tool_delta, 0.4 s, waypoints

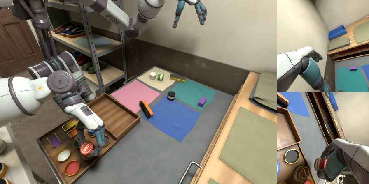R -197 483 260, -17 88 -45, 93 -1 -38, 42, tips 23 26 153, 30 88 155, 6 89 155. L 273 187 812, 17 98 -5, -94 18 29, 119, tips 21 14 152, 30 -130 154, 6 -130 154. Base. Camera 606, -1 64 77, 100 2 0

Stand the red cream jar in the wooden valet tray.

R469448554508474510485t500517497i500489498m499494499 L500500500500500500500 B500500500
